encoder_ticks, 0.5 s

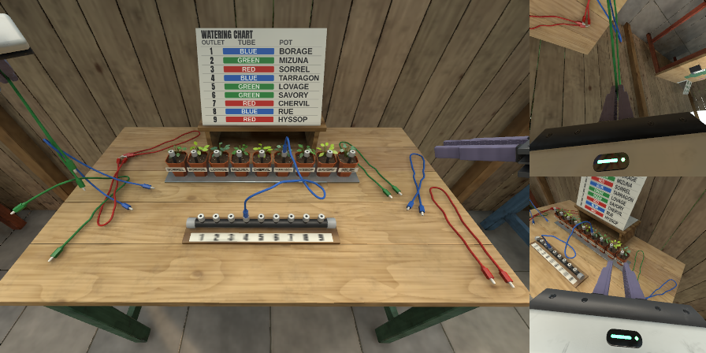R joints 42 98 -46 110 123 -33 -35, 515 -379 287, 70 45 -56, 54 -84 0, 24. L joints 104 62 -89 85 45 -82 -114, 633 552 392, 58 58 -58, -71 71 0, 5. Torso joints 402. Base. Head 0 45. Camera 151 0 573, 70 0 -71, 0 -100 0
2522,3166,1529,3304,3446,1672,1650,24,3234,2749,1034,3015,2562,1120,756,5,402,0,0,2048,2049,2564

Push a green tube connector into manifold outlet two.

2522,3166,1529,3304,3447,1672,1650,24,3235,2748,1035,3016,2562,1118,756,0,402,0,0,2048,2049,2564
